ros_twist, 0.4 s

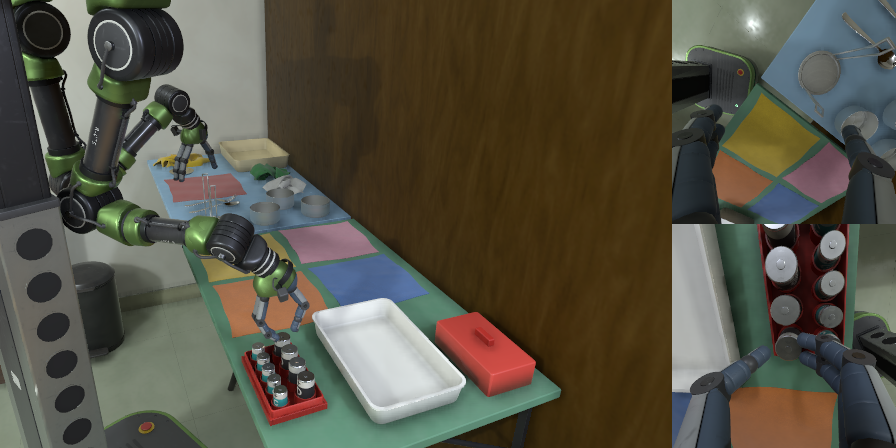R 211 -445 884, 4 -16 -99, -90 41 -11, 29, tips 0 -23 144, 12 23 146, -12 24 147. L 462 203 1026, 0 0 -100, 98 17 0, 126, tips 0 75 145, 12 -74 147, -12 -74 147. Base. Camera -408 -1111 1523, 70 60 -40, 66 -75 3

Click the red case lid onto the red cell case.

right_twist: {linear: {x: 0.115, y: -0.124, z: 0.048}, angular: {x: 0.08, y: 0.02, z: 0.00}}
right_gripper: {position: 0.033}
right_thumb: {thumb_x: 0.000, thumb_y: -0.004, thumb_z: 0.002}
right_index: {index_x: 0.000, index_y: 0.005, index_z: 0.000}
right_middle: {middle_x: 0.000, middle_y: 0.003, middle_z: 0.000}
left_twist: {linear: {x: 0.000, y: 0.000, z: 0.000}, angular: {x: 0.00, y: 0.00, z: 0.00}}
left_gripper: {position: 0.126}
left_thumb: {thumb_x: 0.000, thumb_y: 0.000, thumb_z: 0.000}
left_index: {index_x: 0.000, index_y: 0.000, index_z: 0.000}
left_middle: {middle_x: 0.000, middle_y: 0.000, middle_z: 0.000}
cmd_vel: {linear: {x: 0.000, y: 0.000}, angular: {z: 0.000}}
